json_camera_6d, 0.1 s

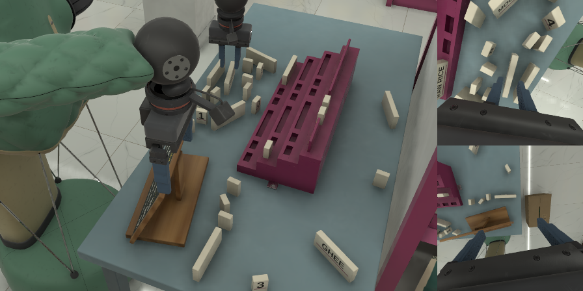R -70 22 788, -1 71 71, -24 68 -69, 110. L 31 -235 1377, 0 71 70, -98 -14 13, 30. Base. Camera 877, 0 -71 -70
{"right": {"position": [-0.070, 0.022, 0.788], "rotation": [0.972, 0.171, -0.163, -0.236, 0.685, -0.690], "gripper": 0.110}, "left": {"position": [0.031, -0.235, 1.377], "rotation": [-0.191, 0.687, -0.701, -0.982, -0.136, 0.134], "gripper": 0.030}, "base": [0.000, 0.000, 0.000]}

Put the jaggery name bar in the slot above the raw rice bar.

{"right": {"position": [-0.071, 0.022, 0.788], "rotation": [0.972, 0.170, -0.164, -0.236, 0.685, -0.689], "gripper": 0.110}, "left": {"position": [0.032, -0.233, 1.379], "rotation": [-0.188, 0.687, -0.702, -0.982, -0.134, 0.132], "gripper": 0.030}, "base": [0.000, 0.000, 0.000]}
